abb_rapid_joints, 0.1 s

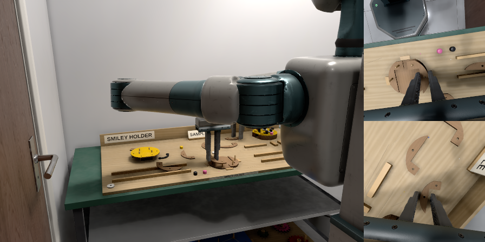R joints 88 17 -99 66 92 -80 117, 735 -99 849, 0 0 -100, 92 38 0, 34. L joints 86 39 -95 123 83 -85 80, 493 152 867, 0 0 -100, 7 100 0, 22. Torso joints 670. Base. Camera -504 631 1334, 91 -32 -28, -34 -94 -1
T_ROB_R: MoveAbsJ [88.2,16.6,-99.4,66.4,91.9,-80.1,117.4], vmax, fine, tool0;
T_ROB_R: g_MoveTo 33.7;
T_ROB_L: MoveAbsJ [86.3,38.8,-95.3,123.0,83.1,-85.0,80.5], vmax, fine, tool0;
T_ROB_L: g_MoveTo 21.6;
Set_torso [670.2];
Set_base [0.0,0.0,0.0];

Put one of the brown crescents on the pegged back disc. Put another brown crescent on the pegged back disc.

T_ROB_R: MoveAbsJ [87.8,16.6,-99.4,66.4,91.7,-79.9,117.5], vmax, fine, tool0;
T_ROB_L: MoveAbsJ [85.6,38.8,-95.6,122.7,82.2,-84.6,80.4], vmax, fine, tool0;
T_ROB_L: g_MoveTo 15.8;
Set_base [0.0,-0.1,0.0];
